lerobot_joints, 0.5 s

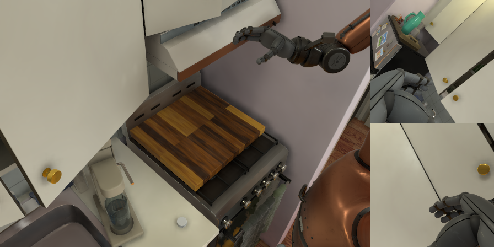R joints -22 -1 -6 142 -8 -53 61, 452 -48 741, 56 83 -3, 80 -52 30, 69, tips 13 -2 104, 18 79 105, 3 81 105, -11 81 102. L joints 62 -10 -8 139 101 73 -52, 321 405 665, 79 -61 8, -61 -78 14, 81, tips 13 10 103, 18 -89 104, 3 -89 105, -11 -90 102. Torso joints 499. Camera 361 609 1152, 24 -65 -72, -93 -37 2
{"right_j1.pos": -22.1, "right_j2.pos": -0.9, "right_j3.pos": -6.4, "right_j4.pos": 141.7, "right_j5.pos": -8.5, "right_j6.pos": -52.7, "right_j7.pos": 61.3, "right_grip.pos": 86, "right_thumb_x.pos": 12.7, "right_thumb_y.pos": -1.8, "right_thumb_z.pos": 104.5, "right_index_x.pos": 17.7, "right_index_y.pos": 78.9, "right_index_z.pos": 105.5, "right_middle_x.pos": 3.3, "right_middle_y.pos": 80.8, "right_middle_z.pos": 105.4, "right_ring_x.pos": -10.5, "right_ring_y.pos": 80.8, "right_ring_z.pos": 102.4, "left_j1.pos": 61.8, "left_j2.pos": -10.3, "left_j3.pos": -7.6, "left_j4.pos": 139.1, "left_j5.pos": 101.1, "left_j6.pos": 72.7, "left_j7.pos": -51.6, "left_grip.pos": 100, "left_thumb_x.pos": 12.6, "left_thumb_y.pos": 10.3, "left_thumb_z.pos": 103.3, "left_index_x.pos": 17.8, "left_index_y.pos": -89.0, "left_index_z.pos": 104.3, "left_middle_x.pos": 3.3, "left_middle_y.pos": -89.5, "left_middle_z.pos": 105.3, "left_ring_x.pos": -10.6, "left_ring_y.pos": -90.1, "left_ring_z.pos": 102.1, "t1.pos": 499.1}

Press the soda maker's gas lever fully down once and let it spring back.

{"right_j1.pos": -21.9, "right_j2.pos": 14.2, "right_j3.pos": -7.4, "right_j4.pos": 134.7, "right_j5.pos": -9.5, "right_j6.pos": -53.5, "right_j7.pos": 45.7, "right_grip.pos": 48, "right_thumb_x.pos": 13.6, "right_thumb_y.pos": 22.4, "right_thumb_z.pos": 102.6, "right_index_x.pos": 17.6, "right_index_y.pos": 62.2, "right_index_z.pos": 104.6, "right_middle_x.pos": 3.4, "right_middle_y.pos": 66.7, "right_middle_z.pos": 104.4, "right_ring_x.pos": -10.5, "right_ring_y.pos": 66.3, "right_ring_z.pos": 102.4, "left_j1.pos": 61.8, "left_j2.pos": -10.4, "left_j3.pos": -7.6, "left_j4.pos": 139.2, "left_j5.pos": 101.0, "left_j6.pos": 72.7, "left_j7.pos": -51.6, "left_grip.pos": 100, "left_thumb_x.pos": 12.6, "left_thumb_y.pos": 10.3, "left_thumb_z.pos": 103.3, "left_index_x.pos": 17.8, "left_index_y.pos": -89.0, "left_index_z.pos": 104.3, "left_middle_x.pos": 3.3, "left_middle_y.pos": -89.5, "left_middle_z.pos": 105.3, "left_ring_x.pos": -10.6, "left_ring_y.pos": -90.1, "left_ring_z.pos": 102.1, "t1.pos": 499.1}
